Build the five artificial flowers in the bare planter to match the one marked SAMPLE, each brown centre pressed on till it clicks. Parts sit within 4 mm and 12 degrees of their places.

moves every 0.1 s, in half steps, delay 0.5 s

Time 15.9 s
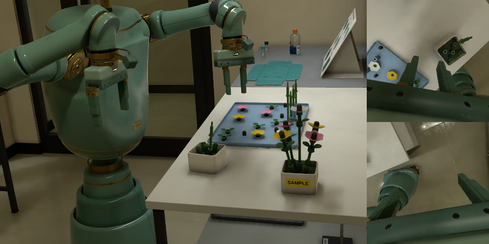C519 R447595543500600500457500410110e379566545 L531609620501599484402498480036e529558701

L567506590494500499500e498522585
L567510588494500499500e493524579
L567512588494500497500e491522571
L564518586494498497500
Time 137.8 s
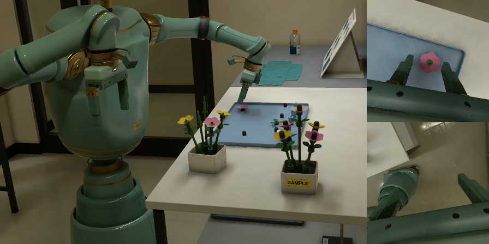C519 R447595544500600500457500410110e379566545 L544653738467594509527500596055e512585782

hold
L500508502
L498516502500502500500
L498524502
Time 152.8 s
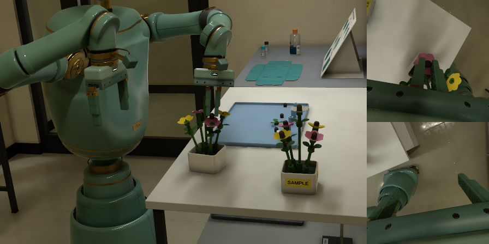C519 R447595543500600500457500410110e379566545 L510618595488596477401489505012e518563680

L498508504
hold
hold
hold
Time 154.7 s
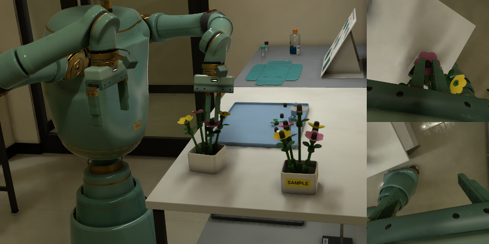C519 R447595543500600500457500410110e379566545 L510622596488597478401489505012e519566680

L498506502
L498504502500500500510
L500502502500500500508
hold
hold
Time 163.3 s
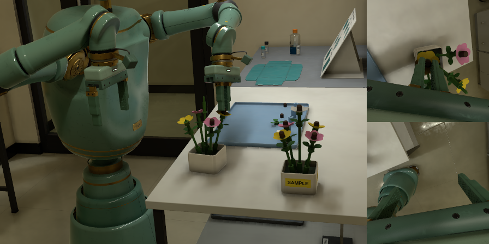C519 R447595543500600500457500410110e379566545 L520622615496594466428474436012e531560705

L496514498
L496518496
hold
hold
L496510500
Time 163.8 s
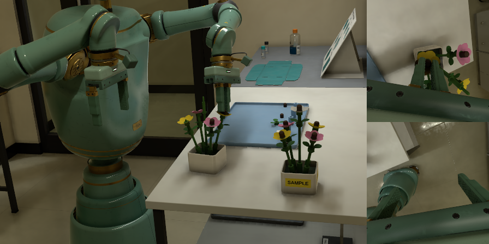C519 R447595544500600500457500410110e379566545 L519622615496594465428473436012e531561705

L498502502
L500496504
L500492502
L500492502
hold
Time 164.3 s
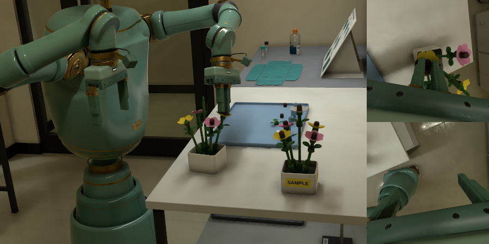C519 R447595544500600500457500410110e379566545 L519622615497594465428473436012e531561705

hold
hold
L500502500
L498504500
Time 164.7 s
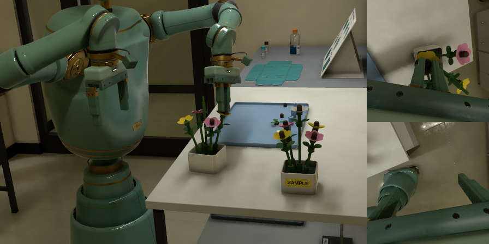C519 R447595543500600500457500410110e379566545 L520622615496594466428473436012e531561705

L498506500
L498504500500500500510
L498502500500500500508
hold
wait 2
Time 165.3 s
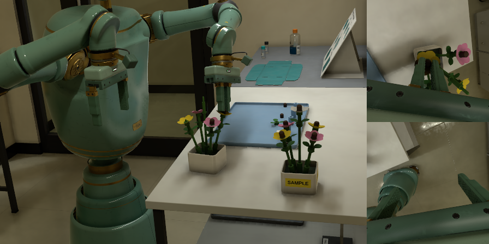C519 R447595543500600500457500410110e379566545 L520622615496594466428473436012e531561705

hold
L502490502
L507480505
L516474517500500498500
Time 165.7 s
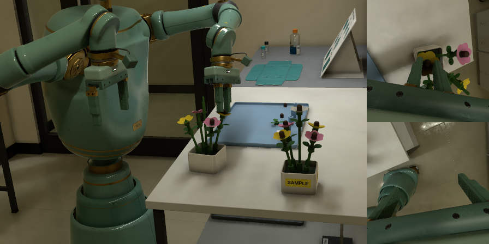C519 R447595543500600500457500410110e379566545 L519622615496594466428473436021e531561705

L525476530500500496500
L537484551500498496500
L547496568502498496510
L552508583501498494500
L555514589501496492500
L557520593501496490500
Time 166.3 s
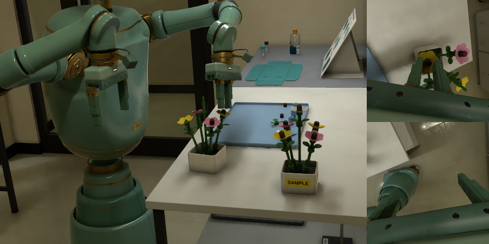C519 R447595543500600500457500410110e379566545 L522619617497594466428474436020e531558709

L557524593501496490500
L555526591501496490500
L555528591501496490500e488514584
L555530589503496490500
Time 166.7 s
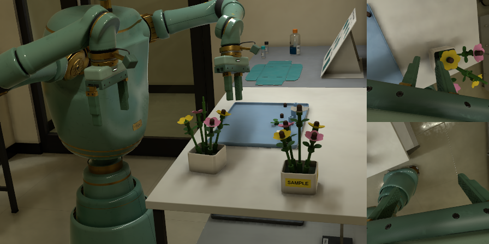C519 R447595543500600500457500410110e379566545 L530618630500594466428476435030e533559720

L555530589503496490500
L555534591501496490500
L555534589501496488500
L552534587501496488500
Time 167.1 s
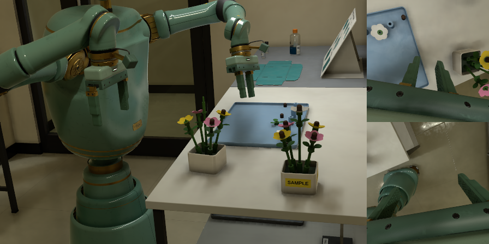C519 R447595543500600500457500410110e379566545 L544624652509594466428482432030e533563744

L552538587501496490500
L552540587503496490500
L552542587503496490500
L550546586501496490500
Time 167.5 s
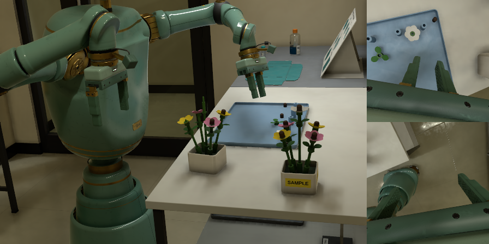C519 R447595543500600500457500410110e379566545 L556631671517593467429488430030e528568760

L546548580501496492500
L539546569501496494500e482508524
L531542555499498494500
L521536534500498496500
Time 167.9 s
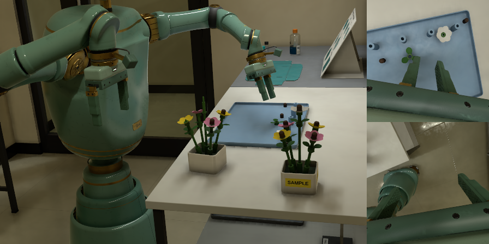C519 R447595543500600500457500410110e379566545 L567639690525592469430495428030e522574772

L512532521502498498500
L505520510
L500508504500500498500
hold
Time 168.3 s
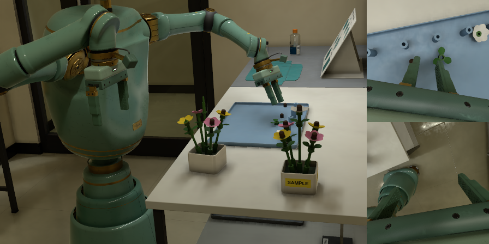C519 R447595544500600500457500410110e379566545 L575648704530591470432498427030e518576776

hold
hold
L500508500
L500518500
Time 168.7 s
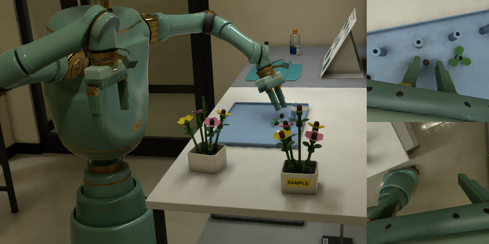C519 R447595543500600500457500410110e379566545 L578655710532590471432500426030e518578777

L500526500
L500530500
L500520500
L498510500
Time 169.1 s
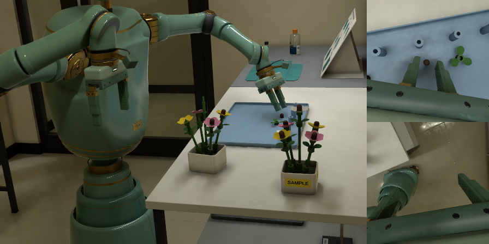C519 R447595543500600500457500410110e379566545 L578655710532590470432500427030e517578777

hold
hold
L500498500
L500498500500500500470
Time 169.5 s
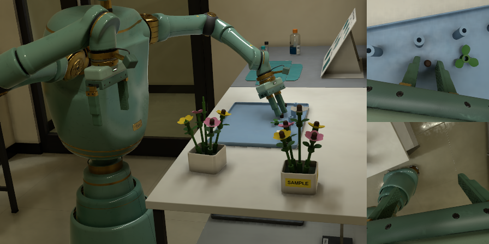C519 R447595543500600500457500410110e379566545 L579661710532590470432500427030e519580776

hold
hold
hold
hold
hold
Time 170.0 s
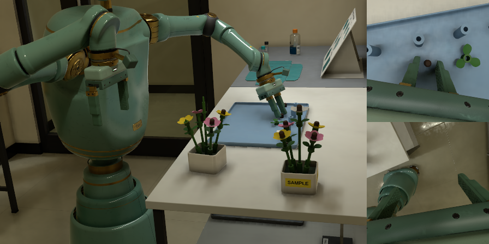C519 R447595543500600500457500410110e379566545 L578662710532590470432500427030e518581776

L500488500
L498474500
L489462491500502500500
L478458478502506500500
L464452461504508498500
L451450446504512498500
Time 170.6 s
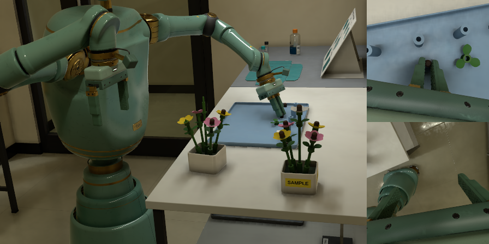C519 R447595543500600500457500410110e379566545 L578661710532590470432500427013e519580776

L437446434504514500500
L433448426506516499500e518478478
L430450422506520497500e525476466
L428454420506520497500
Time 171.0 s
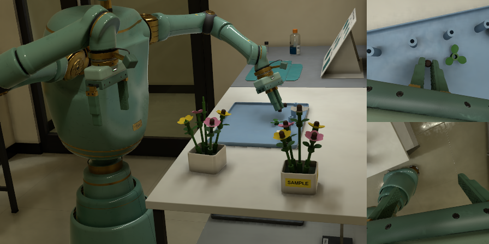C519 R447595544500600500457500410110e379566545 L574652705532590470430502429013e518578777

L426456421506522497500
L428456422506522497500
L428458420506522497500
L426458419508522495500
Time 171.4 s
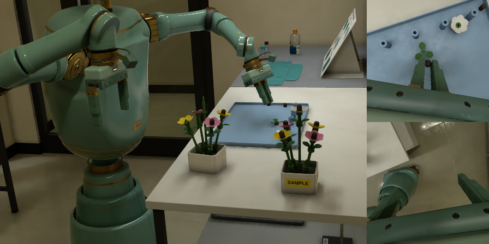C519 R447595544500600500457500410110e379566545 L563642692531590470423505436013e520575775

L426462419508524495500e530460415
L426462419506524495500
L426462419506524495500
L426464421506524495500
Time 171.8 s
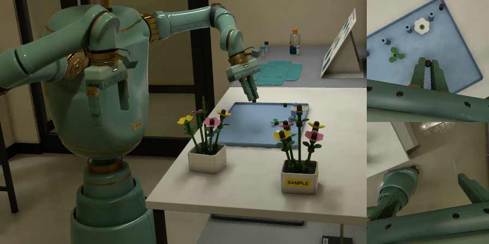C519 R447595544500600500457500410110e379566545 L546632673528591469413510451013e528569761

L426466417504524496500
L428468416503522494500
L426470417503522494500
L428470416503522494500
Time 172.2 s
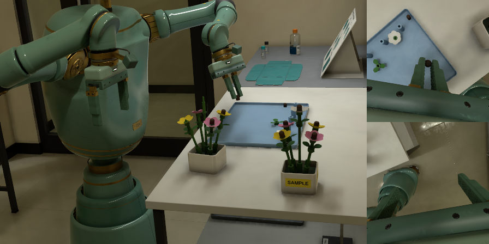C519 R447595543500600500457500410110e379566545 L530623656526592469407516467013e533561742

L426474415504520496500
L428478416502518496500
L428482416501518494500
L432488416499518494500
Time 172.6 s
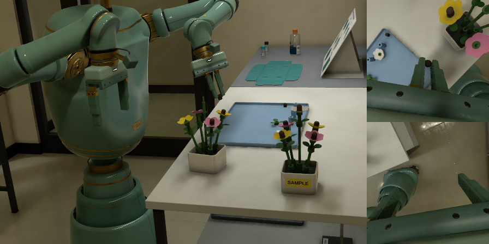C519 R447595543500600500457500410110e379566545 L517617640525592468404520482013e533555725

L438502421500516496500
L452516436500512498500
L474526460500508498500
L494530480
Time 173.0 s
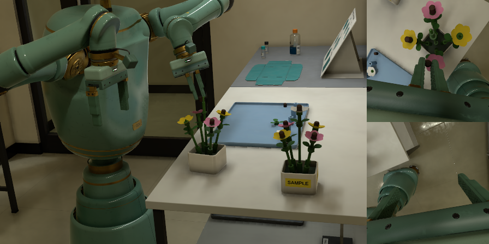C519 R447595543500600500457500410110e379566545 L501612622524592468403524496013e527549702

L501522494498502500500
L504508500
L502502502
hold
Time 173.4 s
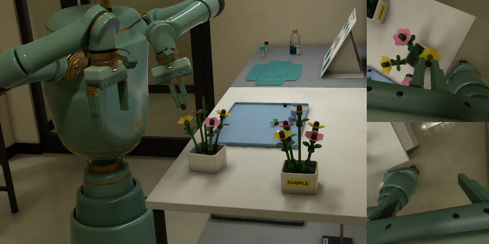C519 R447595543500600500457500410110e379566545 L489614606523591466404527507013e517550683

hold
hold
hold
L502508502502500498500
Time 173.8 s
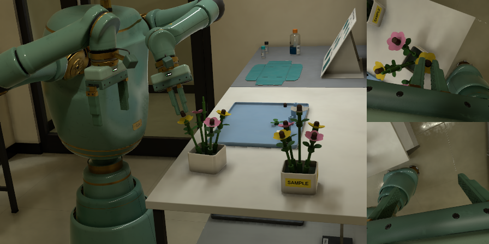C519 R447595543500600500457500410110e379566545 L489618605523591465404527508013e517552682

L504514502
L504516502
L502512502
L502508502
L502508502
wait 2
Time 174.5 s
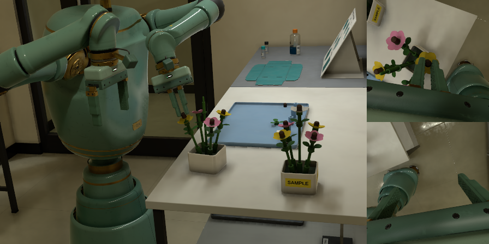C519 R447595543500600500457500410110e379566545 L490619605524591466404528508013e517553682

hold
L502504500
L502510500
L504514500
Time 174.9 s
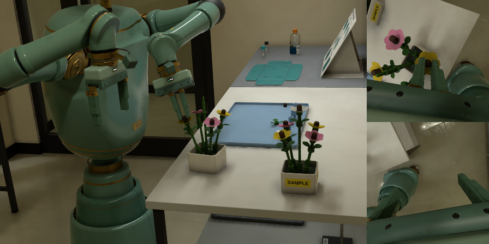C519 R447595543500600500457500410110e379566545 L491622605524591466404528508013e517555682

L506518499
hold
hold
L504508502
L500500504
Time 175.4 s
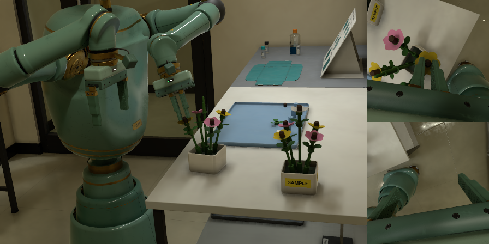C519 R447595544500600500457500410110e379566545 L490622605524591465404528508013e518555682

L500496502
L498492500
hold
hold
hold
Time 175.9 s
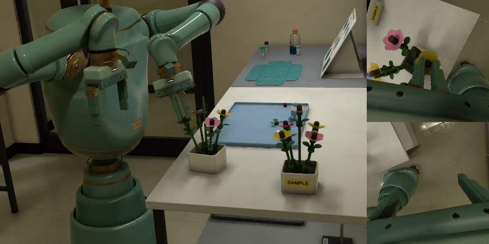C519 R447595544500600500457500410110e379566545 L491622605524591466404528508013e518556682

hold
L500500502
L500504502
L500506502
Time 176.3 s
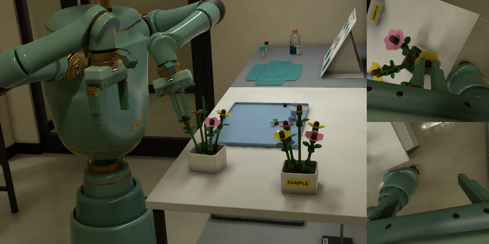C519 R447595543500600500457500410110e379566545 L490621605524591466404528508013e517555682

L500504502500498500510
L500502502500498500508
hold
L502502500
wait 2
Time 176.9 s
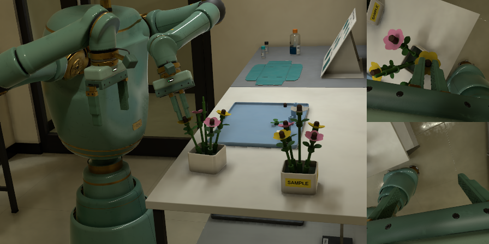C519 R447595543500600500457500410110e379566545 L491622605524591466404528508013e517555682

hold
L498492500
L494480499
L488462497
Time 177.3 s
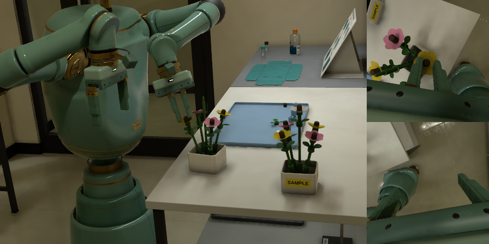C519 R447595543500600500457500410110e379566545 L491622605524591466404528507021e517555682

L484448496
L479432494
L482420496500502500500
L507420507498504502500
L540434520499502506500
